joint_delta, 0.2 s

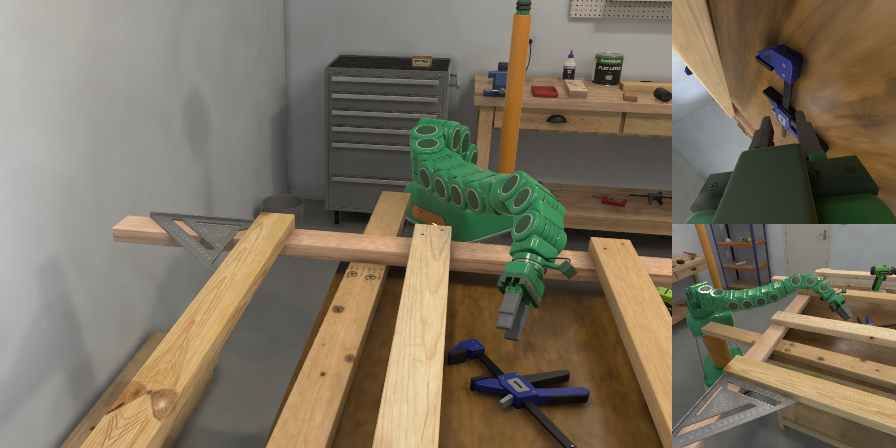R joints -25 34 -26 -7 -48 24 153, 650 800 930, 72 36 -60, -64 -2 -77, 34. Camera 1536 1514 1608, -52 -76 -39, -83 56 0

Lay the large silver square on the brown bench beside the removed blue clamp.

R514501487497493506497500
